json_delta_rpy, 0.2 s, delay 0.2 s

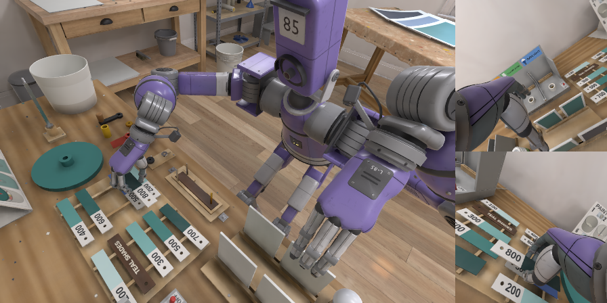R 596 -193 75, 3 0 -100, 100 0 3, 25, tips 15 27 124, 24 67 126, 7 67 125, -10 41 59. L 499 249 299, 0 0 -100, -100 0 0, 96, tips 15 12 123, 21 -106 124, 4 -106 125, -13 -107 122. Base. Camera 741 256 632, -54 -46 -71, -69 72 7

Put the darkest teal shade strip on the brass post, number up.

{"right": {"position": {"x": -39.6, "y": 27.8, "z": 3.7}, "grip": 0.11}}
